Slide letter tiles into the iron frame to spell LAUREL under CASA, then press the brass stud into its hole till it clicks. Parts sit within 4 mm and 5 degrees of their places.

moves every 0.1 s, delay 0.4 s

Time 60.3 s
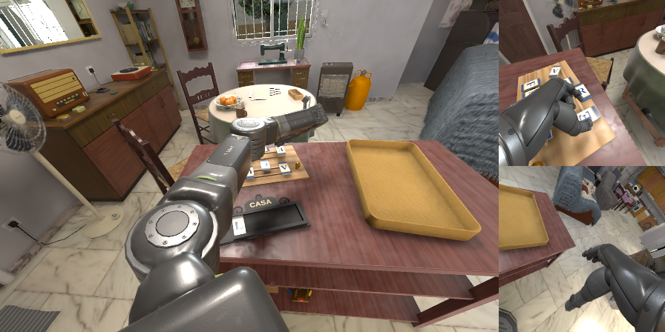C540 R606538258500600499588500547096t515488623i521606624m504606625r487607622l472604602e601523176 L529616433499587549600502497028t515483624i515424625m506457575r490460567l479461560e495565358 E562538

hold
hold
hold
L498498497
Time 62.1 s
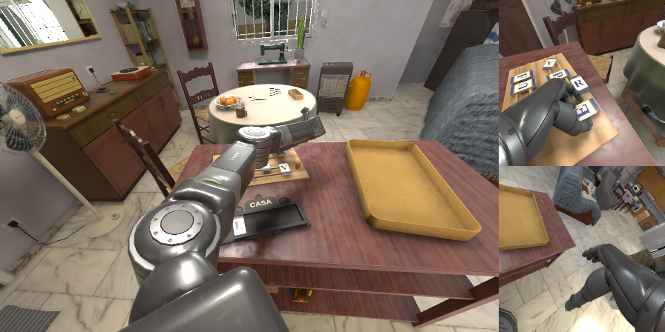C540 R606538258500600499588501547096t515488623i521606624m504606625r487607622l472604602e601523176 L529628433501587550600503494028t515483624i515424625m506457575r490460567l479461560e498571356 E562538

Lt500495500i500504500
L500499499
Li500504500
Lt500496500i500504500
Li500504500
Lt499500500i500501500r500500499
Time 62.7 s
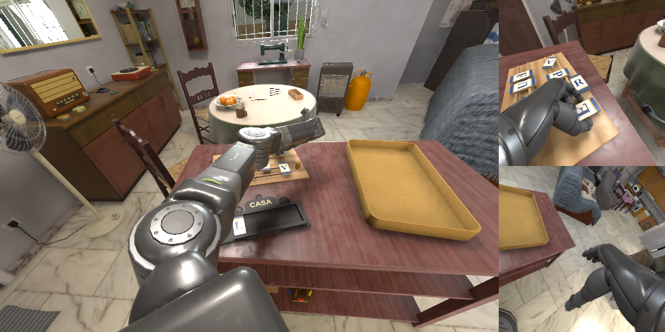C540 R606538258500600500588501547096t515488623i521606624m504606625r487607622l472604602e601523176 L529628433501587550600502494026t515482624i515424625m506457575r490460567l479461560e498571356 E562538

Lt500496499i500505499m500500498r500500498l500500499
Lt501492498i501510498m500500497r500500497l500500497
Lt501490498i501511498m500500497r500500497
Lt501494499i501508499m500500497r500500497l501500497
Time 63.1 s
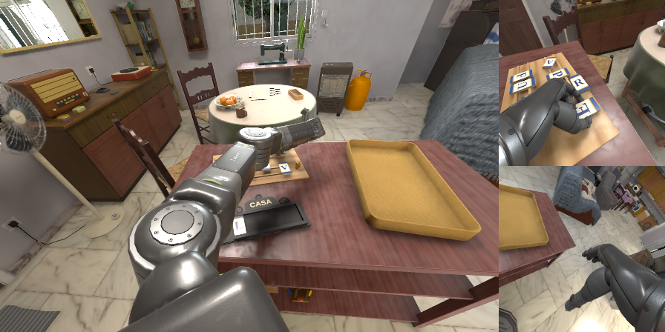C540 R606538258500600500588501547096t515488623i521606624m504606625r487607622l472604602e601523176 L529628434501587550600503494021t515478624i515427626m506457575r490460567l479461560e498571356 E562538

Lt500497500i500505500m500500497r500500497
Li500505499m500500497r500500497l500500498
Lm500500497r500499498l500499498
Lt501494499i500507499m500500497r500499498
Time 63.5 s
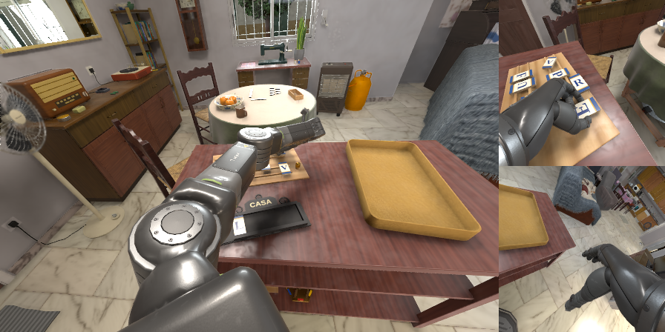C540 R606538258500600500588501547096t515488623i521606624m504606625r487607622l472604602e601523176 L529628434501587550600503494019t515476624i515428625m506457571r490460563l479461557e498571356 E562538

L500496499t501495499i500505499m500499498l500499499
L500490498t501494499i501506499m500499498r499499498l500499499
L498480497500501500500t501496499i501505499l500499499
L495470493501504500500e474482509
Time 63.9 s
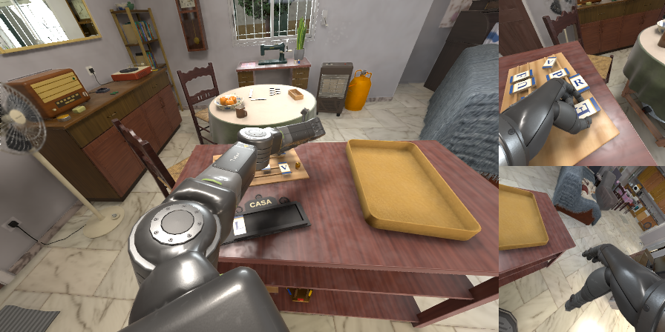C540 R606538258500600500588501547096t515488623i521606624m504606625r487607622l472604602e601523176 L529628434501587550600503494020t515477624i515428625m506457568r490460560l479460554e498571356 E562538

L490470487501510500500t500496499i500504499m500500501r500499500
L485478480500516500500t500495499l500501501
L482487475500520500500t500493499i500506499
L480492471500525500500t501492499i501508499m500500499r500499499l500500499
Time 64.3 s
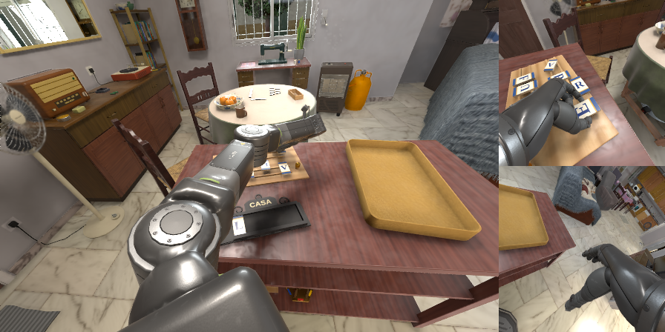C540 R606538258500600499588501547096t515488623i521606624m504606625r487607622l472604602e601523176 L529624433501587550600503493021t515477624i516428625m506456565r490459558l478459553e496570357 E562538

L478496466500529500500t501491499i501509499m500500498r500499498
L475498462499532500500t501490498i501510498m500500497l501499498
L474499459499534500500t501489498
L474499460499534500500t501488498i501512498m500499499r500500499l500499499
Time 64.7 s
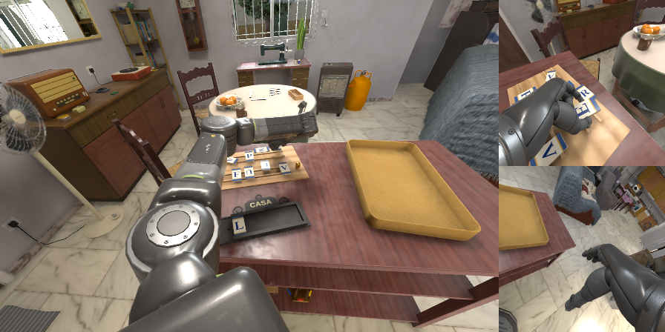C540 R606538258500600500588501547096t515488623i521606624m504606625r487607622l472604602e602523176 L524616425513586549595503470020t515477624i515428625m506456566r490458559l478460554e476563361 E562538

L474499460500535500500
L474498460500535500500e437481460
L475498460500535500500e442479455
L476499460499535499500e450477452
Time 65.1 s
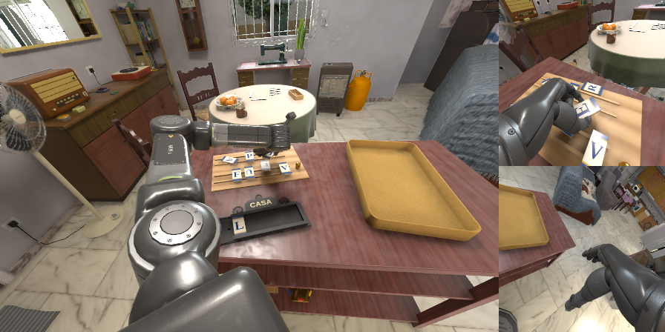C540 R606538258500600500588501547096t515488623i521606624m504606625r487607622l472604602e602523176 L514616410533587538572503431020t515477624i515429625m506456563r490457557l479459552e446558356 E562538

L475499460499536500500e458473451
L476499461499535500500e469468455
L476499462500535500500e483459463
L476499462500535500500
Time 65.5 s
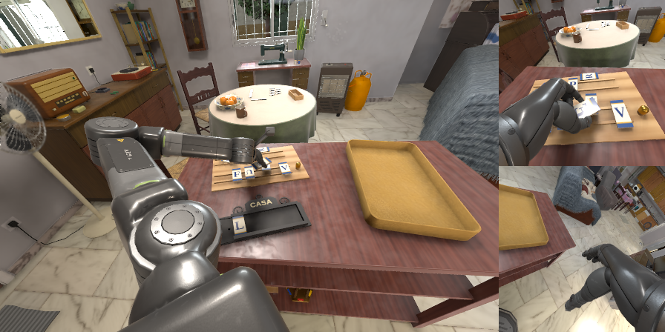C540 R606538258500600500588501547096t515488623i521606624m504606625r487607622l472604602e602524176 L504616393547587518531503405020t515477624i515429625m506455563r490457556l478458551e421551341 E562538

L478498463500535499500
L478499463500535499500
L478499463500535500500
L478500463499535500500
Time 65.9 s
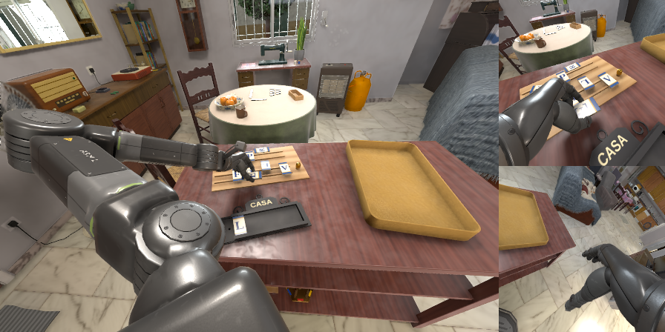C540 R606538258500600500588500547096t515488623i521606624m504606625r487607622l472604602e602524176 L494616376549587493481503402020t515477624i515429625m506455563r490457556l478458551e408537323 E562538

L478500462499535500500e516483507
L478500462499535500500e511490506
L478500461500536501500
L479502461500535501500
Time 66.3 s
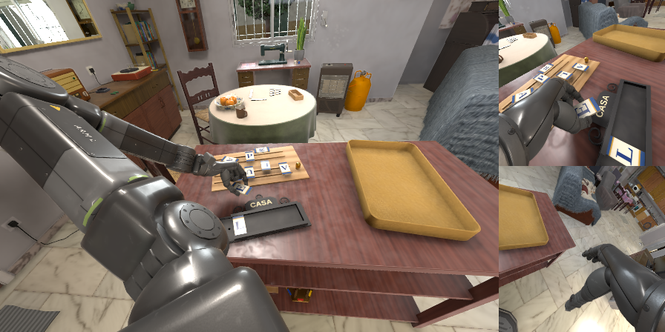C540 R606538258500600500588500547096t515488623i521606624m504606625r487607622l472604602e602524176 L484615359540587471437503422020t515477624i515429625m506455563r490457556l478458551e413518319 E562538

L481506464499532500500
L485512470499527500500t500488497
L489520479499519501500
L495521489500511501500
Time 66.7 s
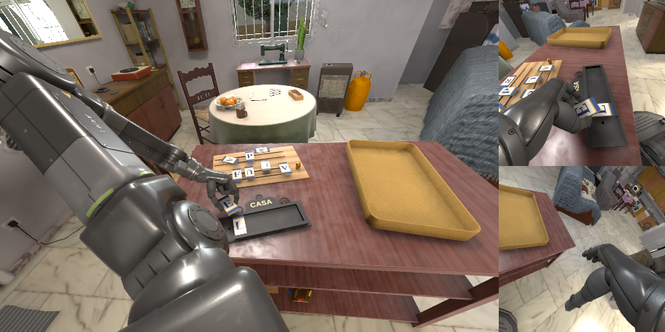C540 R606538258500600500588500547096t515488623i521606624m504606625r487607622l472604602e602524176 L474615343521587455408503462020t515477624i515429625m506455563r490457556l478458551e419512321 E562538

L499517496t500492498i502508498
L500509499t500494499i501507499
Lt500495499i501505499m500501502r500500501l501501501
L501499500t501495499r500501502l501501502
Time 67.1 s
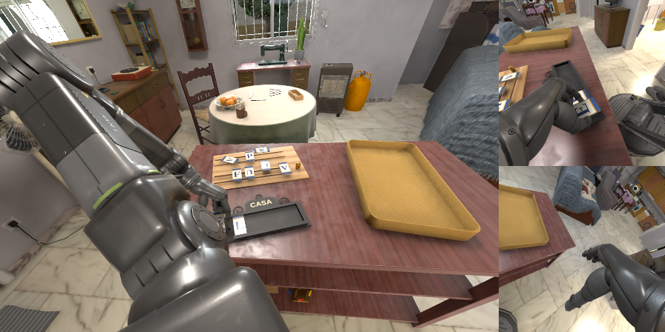C540 R606538258500600500588500547096t515488623i521606624m504606625r487607622l472604602e602524176 L467621332505586450400503494020t514476624i515429626m506455563r490457556l478458551e422513326 E562538

Lm500501503r500501502
L501499500
hold
hold
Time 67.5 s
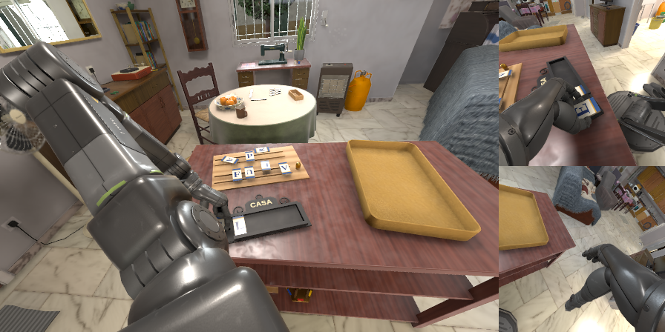C540 R606538258500600500588500547096t515488623i521606624m504606625r487607622l472604602e602524176 L467625331504587450400502496020t514477624i515428625m506455564r490457557l478459552e422517329 E562538

L502500500
hold
hold
L501499500
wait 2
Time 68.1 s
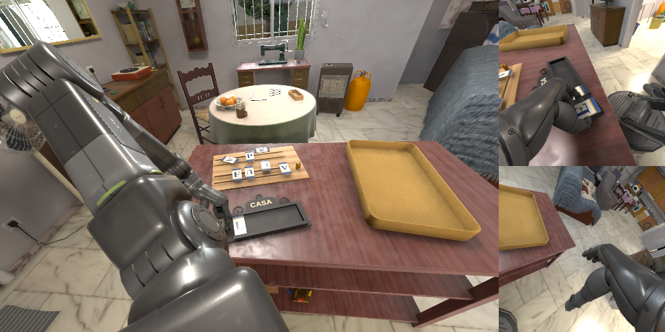C540 R606538258500600500588500547096t515488623i521606624m504606625r487607622l472604602e602524176 L467625331504587450400502496020t514477624i515428625m506456566r490458558l479459553e422517329 E562538

L501499499502499501500
L501500498503497502500
L501505497504497502500
L501509497504498502500
L501508498
L500504500501499500500
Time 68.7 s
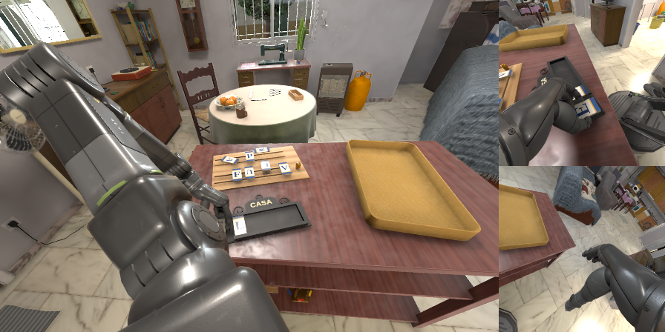C540 R606538258500600500588500547096t515488623i521606624m504606625r487607622l472604602e602524176 L468625331504587451400502496020t514477624i515428625m506456566r490458558l479459553e422517329 E562538

hold
Lt502494499r500500501l500500501
Lt502493499i500506499
Lt502494499i500505499
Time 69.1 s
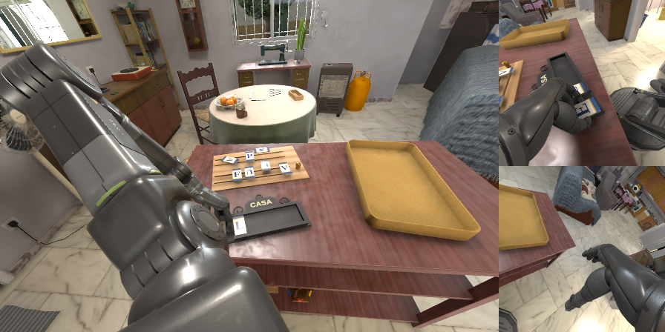C540 R606538258500600500588500547096t515488623i521606624m504606625r487607622l472604602e602524176 L468628331503589455400500493020t514477624i515428625m506456567r490458558l479459553e421517329 E562538

Lt501496500i500504500
L501499500t500499500i500501500
L502498500t499500500i500499500
L501495502500500499500t499501500i500498500
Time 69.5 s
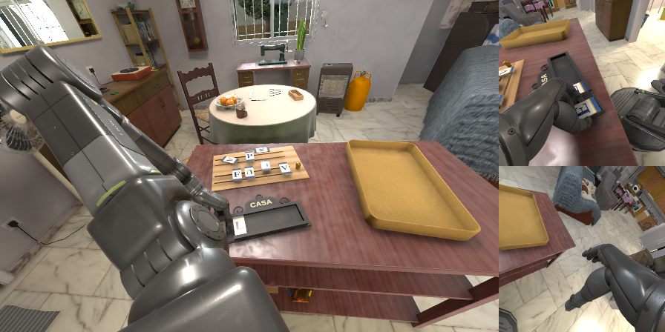C540 R606538258500600500588500547096t515488623i521606624m504606625r487607622l472604602e602524176 L468629331504589455400500492020t515477624i515428625m506456567r490458559l478459554e421518329 E562538

L501494503500499498500t499502500i500498500
L505495504500497498500t500503500i500498500e495502495
L512498503500496499500t500504500i500497500m500500502r500501501l500501501
L521499504500495500500m500501505r500502503l500500502
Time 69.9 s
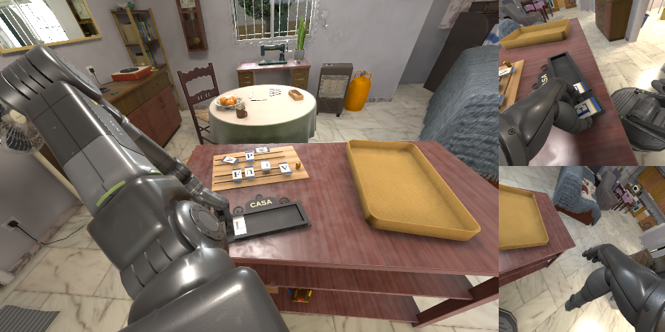C540 R606538258500600500588500547096t515488623i521606624m504606625r487607622l472604602e602524176 L468629331504590456400500492022t515478624i515428626m506456567r490458559l478459554e421518329 E562538

L527500504500495500500l500500502
L529500505500495500500m500500503r500500502
L527500504r500500502l500500501
L520500503501498500500
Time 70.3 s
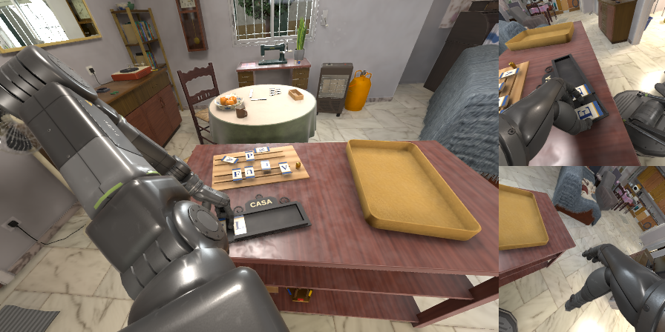C540 R606538258500600500588500547096t515488623i521606624m504606625r487607622l472604602e602523176 L470627333507589456401503489026t515481624i515425626m506456567r490459560l478459554e420518327 E562538

L512500501r500500501
L506499500l501501501
hold
hold
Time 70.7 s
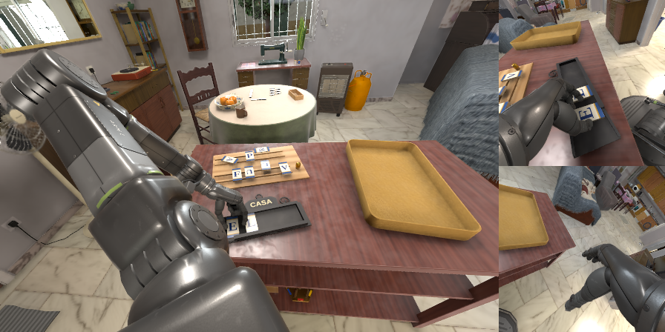C540 R606538258500600500588500547096t515488623i521606624m504606625r487607622l472604602e602523176 L481627335510589456401502483028t515483624i515423626m506457572r490460563l478459556e422520331 E562538

L500493500t500503500i500497500
L500486500t500510500i500492500m500500501r500500501l500500501
L501476505501500500500t500515500i500487500m500500502r500500502
L502471513503501500500t500516500i500484500l500500501
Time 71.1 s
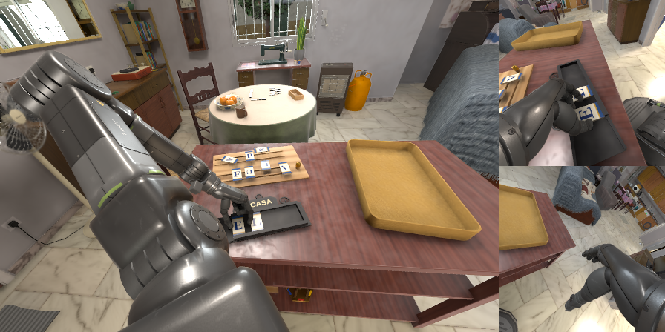C540 R606538258500600500588500547096t515488623i521606624m504606625r487607622l472604602e602523176 L484627335510590457402503482028t515483624i515423626m506456572r490460564l479460557e422520332 E562538

L505476527506502501500l500500501
L509485539508503501500m500500501e506498505
L513493548510504501500l500501501
L514497551511504501500
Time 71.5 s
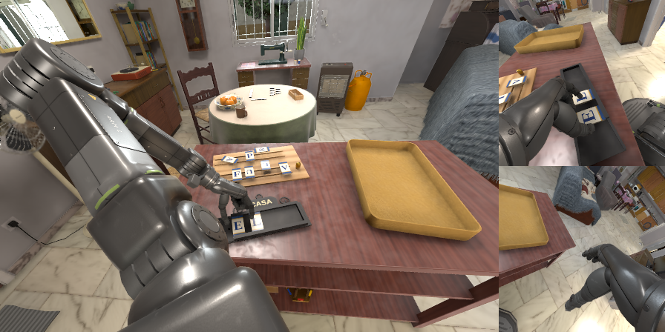C540 R606538258500600500588500547096t515488623i521606624m504606625r487607622l472604602e602523176 L484621337510590458402503482045t515495625i515412626m506457573r490460565l479460558e423516329 E562538

L514499552512504501500
L513499551512504500500
L513498551512504500500
L513498551512504500500
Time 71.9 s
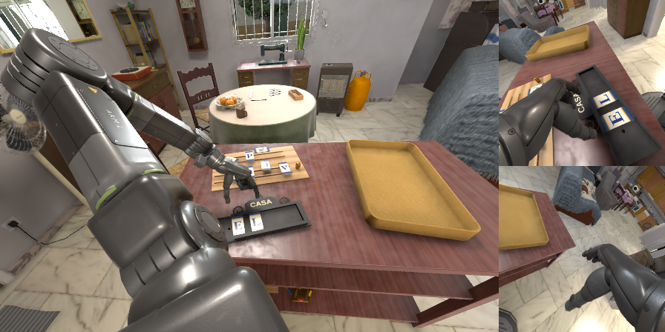C540 R606538258500600500588500547096t515488623i521606624m504606625r487607622l472604602e602523177 L488616354507595468401503488057t515502625i515404626m506457574r490460566l478461559e426514330 E562538

L513499551511504500500
L513499551511504499500
L513499551512503499500
L513499552513503499500
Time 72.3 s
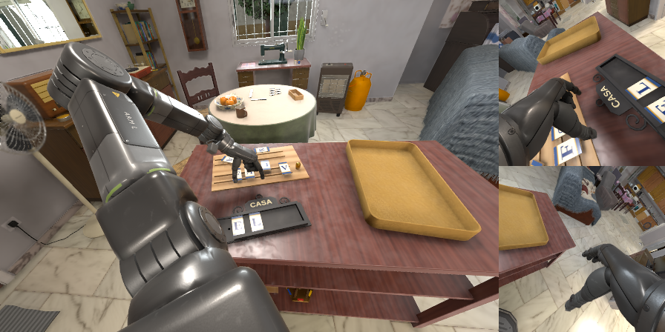C540 R606538258500600500588500547096t515488623i521606624m504606625r487607622l472604602e602523176 L493616376505599484400504494057t515503625i515404626m506457574r490460566l478461560e430519338 E562538

L513499551512504499500
L513498549511504499500
L511498542510503499500e507543513
L508499533509502499500e503547509
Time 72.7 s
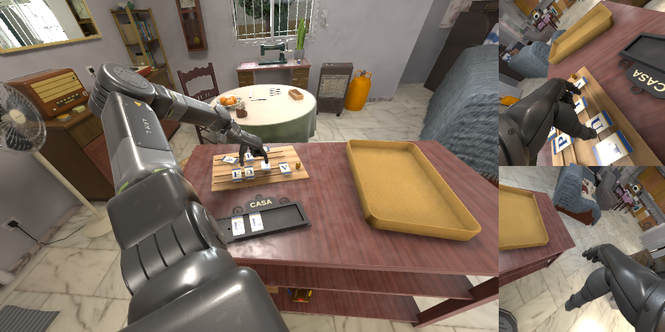C540 R606538258500600500588500547096t515488623i521606624m504606625r487607622l472604602e602523176 L498616398506600499400506500057t515503625i515404626m506457574r490460566l478461560e435528346 E562538

L506498529508502499500
L505498530507502499500e516568506
L505499532507501499500e530562507
L509500530507502500500e541541508
